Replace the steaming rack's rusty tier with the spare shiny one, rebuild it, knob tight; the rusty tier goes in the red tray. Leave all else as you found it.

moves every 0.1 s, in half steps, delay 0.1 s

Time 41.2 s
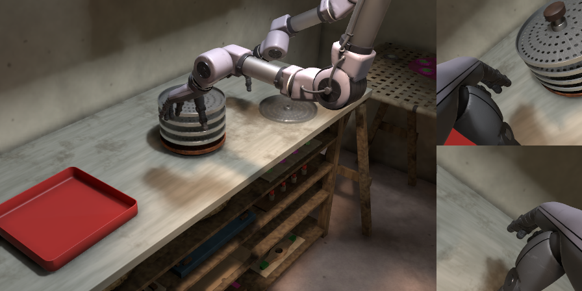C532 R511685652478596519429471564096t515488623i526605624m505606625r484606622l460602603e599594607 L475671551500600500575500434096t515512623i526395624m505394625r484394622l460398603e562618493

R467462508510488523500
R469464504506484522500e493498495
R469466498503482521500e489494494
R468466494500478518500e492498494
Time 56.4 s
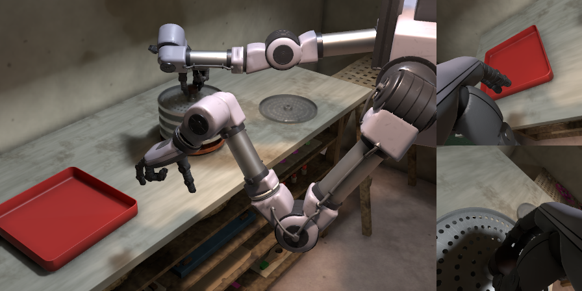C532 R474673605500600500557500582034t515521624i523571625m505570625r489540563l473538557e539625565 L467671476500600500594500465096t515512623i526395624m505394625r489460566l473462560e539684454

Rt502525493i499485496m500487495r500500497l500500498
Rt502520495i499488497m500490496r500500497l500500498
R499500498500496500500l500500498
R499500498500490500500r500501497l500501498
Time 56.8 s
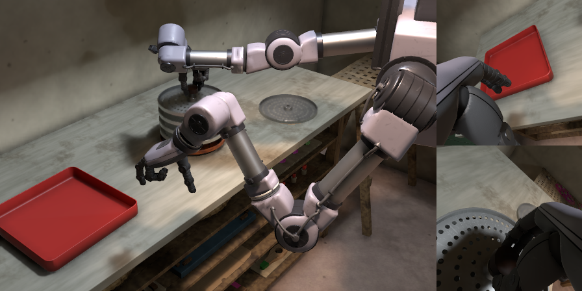C532 R474673605500600500556500583034t515521624i523570625m505570625r489540559l473538555e539625565 L467671476500600500594500465096t515512623i526395624m505394625r489460566l473462560e539684454

R499500498500486500500t502522494i499487497m500489496l500501498
R499500498500482500500t502525494i499486497m500487496l500501498
R497500499500474500500t502526493i499485496r500501499l500501498
R497500499500468500500t502528492i499483496m500485495
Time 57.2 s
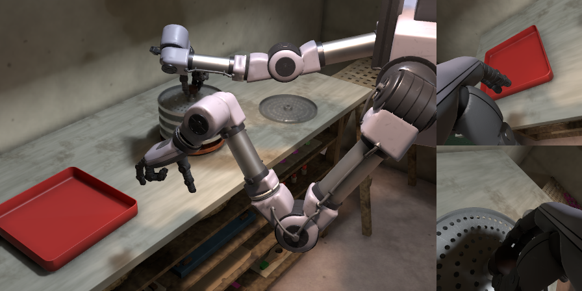C532 R474673605500600500546500589034t516521624i523571626m505570625r488541557l473539552e541633563 L467671476500600500594500465096t515512623i526395624m505394625r489460566l473462560e539684454

R498500501500462500500i499483495r500502499l500501499
R498500501501454502500l500501499
R497500499501446502500
R497498499500440500500
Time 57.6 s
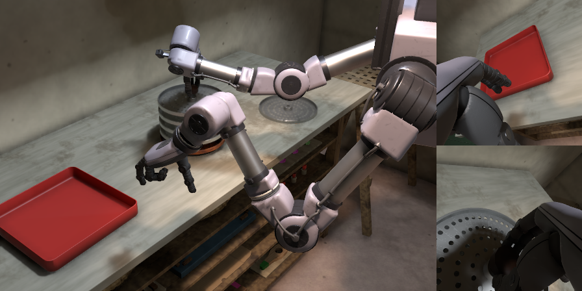C532 R474673605500600500516500599034t515521624i523570625m505569625r488543556l472540551e545646560 L467671476500600500594500465096t515512623i526395624m505394625r489460566l473462560e539684454

R497500499500434500500
R497500499500424500500
R499500498500416500500
R499500498500410500500
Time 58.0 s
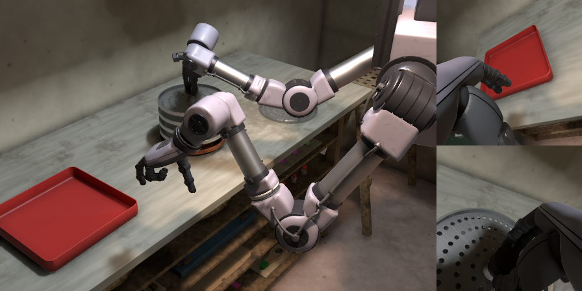C532 R474673605500600500463500593034t515521624i523570625m505569625r488543556l472540551e551657557 L467671476500600500594500465096t515512623i526395624m505394625r489460566l473462560e539684453

R499500496500408500500
R499500496500406500500
R499500498500404500500
R499500498500402500500
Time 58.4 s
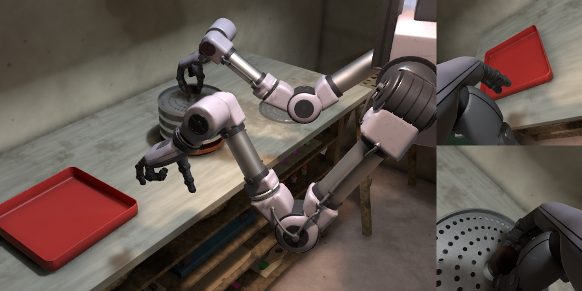C532 R474673605500600500412500547034t514521624i523570625m505570626r488543556l472540551e556665561 L467671476500600500594500465096t515512623i526395624m505394625r489460566l473462560e539684453

R499498498500404500500
R501498497499404498500
R501500497497404499500
R501500497498404501500
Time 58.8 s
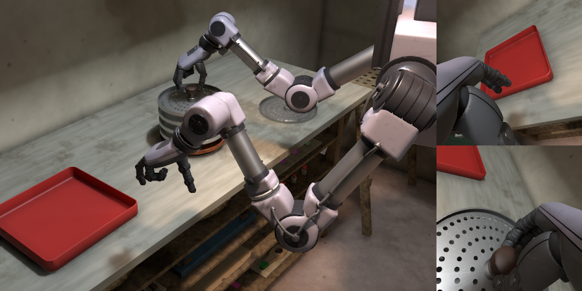C532 R474673605501600501403501476034t514521624i523570625m505569626r488543556l472540551e557664576 L467671476500600500594500465096t515512623i526395624m505394625r489460566l473462560e539684453

R501500497498406501500t504529491
R501500497499402498500
R501498497500412500500
R502500499498426501500
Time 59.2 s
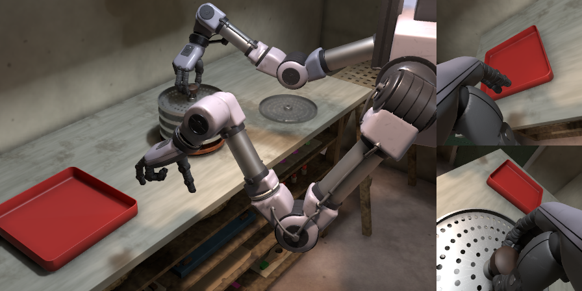C532 R474672605500600501444501417034t515520624i523570625m505569625r488543556l472540551e552650589 L467671476500600500594500465096t515512623i526395624m505394625r489460566l473462560e539684453

R502500499500440500500
R502498499500464500500
hold
hold
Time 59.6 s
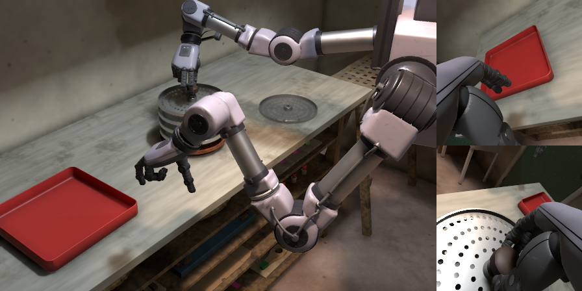C532 R474672605500600500477500403034t515520624i523570625m505569625r488543556l472540551e546632591 L467671476500600500594500465096t515512623i526395624m505394625r489460566l473462560e539684454

hold
R500498500500504500500t502515497i499492498m500493497
R502498499500510500500t501500500i500500501m500499500
R500498500502520499500t500499500i500501500m500501500
